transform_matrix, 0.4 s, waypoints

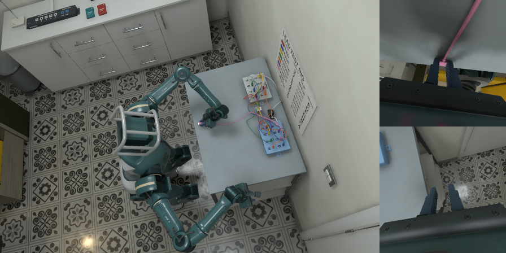R 520 -357 167, 43 1 -90, 0 -100 -1, 25. L 358 164 16, -62 16 -77, -25 -97 0, 16. Base. Camera 405 -599 1699, -7 41 -91, 97 -19 -16
right matrix: 0.902 0.003 0.431 0.520 -0.003 -1.000 0.013 -0.357 0.431 -0.013 -0.902 0.167; gripper: 0.025
left matrix: 0.742 -0.250 -0.622 0.358 -0.195 -0.968 0.157 0.164 -0.641 0.005 -0.767 0.016; gripper: 0.016
base: 0.000 0.000 0.000

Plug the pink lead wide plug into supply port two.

right matrix: 0.896 0.001 0.444 0.520 -0.004 -1.000 0.011 -0.357 0.444 -0.012 -0.896 0.167
left matrix: 0.742 -0.258 -0.619 0.357 -0.204 -0.966 0.159 0.161 -0.639 0.008 -0.769 0.014; gripper: 0.000
